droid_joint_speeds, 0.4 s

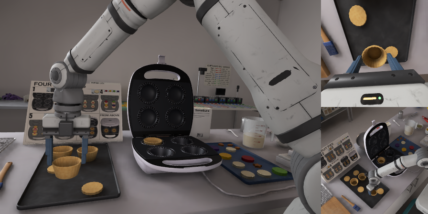R joints -42 33 96 1 51 46, 480 379 88, 0 1 -100, -7 -100 -1, 73. Torso joints 531. Base. Camera -102 352 327, 92 -37 -15, -36 -93 7

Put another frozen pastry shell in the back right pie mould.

[0.45, -0.25, 0.21, 0.00, 0.04, -0.45, 0.37, 0.000, 0.000, 0.000, 0.000]
